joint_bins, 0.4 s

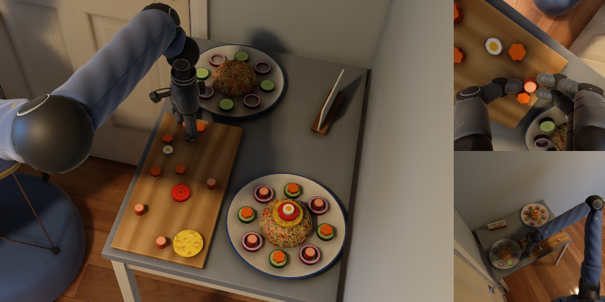R joints -9 127 16 129 -67 30 74, 533 -457 22, 1 2 -100, 35 94 2, 24, tips 0 -24 159, 15 22 160, -15 22 161. Torso joints 388. Base. Camera 54 -1270 1181, 36 48 -80, 81 -58 2

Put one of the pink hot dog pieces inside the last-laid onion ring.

127 128 129 128 128 128 129 23 128 127 128 128 124 128 128 127 128 128 128 128 128
